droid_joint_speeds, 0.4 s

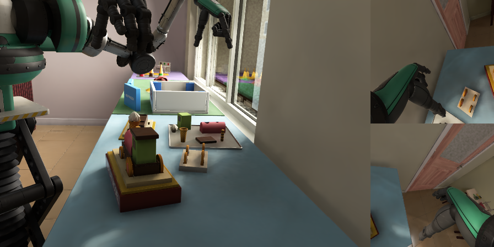R joints 112 17 -85 95 -107 91 -102, 484 52 1194, 0 0 -100, 100 0 0, 96, tips 15 -12 123, 21 106 124, 4 106 125, -13 107 122, -28 104 102. L joints 5 66 47 110 75 -105 3, 362 497 1200, 0 0 -100, -100 0 0, 72, tips 15 12 123, 15 -105 124, 6 -43 75, -10 -40 67, -22 -39 61. Torso joints 315. Base. Camera 849 -245 1198, -59 76 -27, 78 62 5

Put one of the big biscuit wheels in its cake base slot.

[0.00, 0.00, 0.00, 0.00, 0.00, 0.00, 0.00, 0.00, 0.000, 0.000, 0.000, 0.000, 0.000, 0.000, 0.000, 0.000, 0.000, 0.000, 0.000, 0.000, 0.000, 0.000, 0.000, -0.16, -0.17, 0.26, -0.05, 0.10, -0.01, -0.36, 0.46, 0.000, -0.031, 0.004, 0.000, 0.047, 0.003, 0.000, 0.000, 0.000, 0.000, 0.000, 0.000, 0.001, -0.001, -0.002, -0.001, 0.000, 0.000, 0.000]
